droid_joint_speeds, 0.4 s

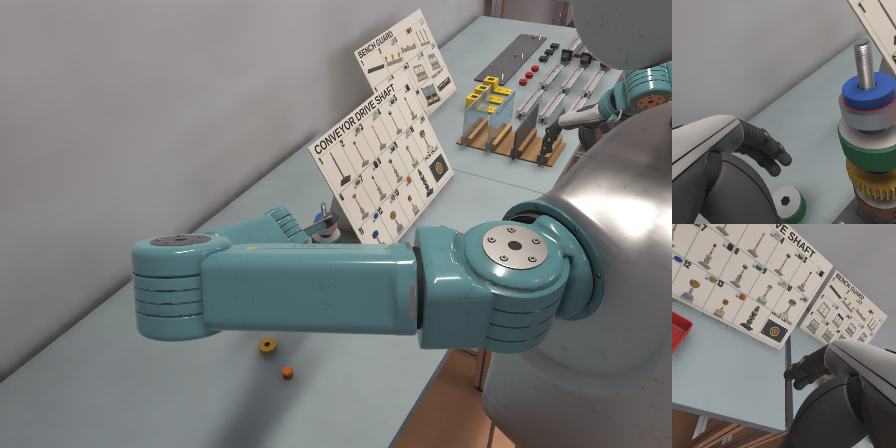R joints 52 86 -60 134 47 -60 59, 404 -338 213, 0 0 -100, 100 0 0, 96, tips 15 -12 123, 21 106 124, 4 106 125. L joints 99 58 -123 109 38 -37 98, 520 250 152, 5 -30 -95, -99 -16 0, 68, tips 15 -5 124, 24 -88 125, 6 -88 125. Torso joints 352. Base. Camera -194 554 844, 69 -39 -61, -54 -84 -6

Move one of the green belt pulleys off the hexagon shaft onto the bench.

[0.00, 0.00, 0.00, 0.00, 0.00, 0.00, 0.00, 0.00, 0.000, 0.000, 0.000, 0.000, 0.000, 0.000, 0.000, 0.000, 0.000, 0.03, -0.25, 0.09, -0.08, 0.29, 0.26, -0.20, 0.39, 0.001, -0.017, 0.000, 0.000, 0.011, 0.000, 0.000, 0.014, 0.000, 0.001, 0.000, 0.000, 0.000]
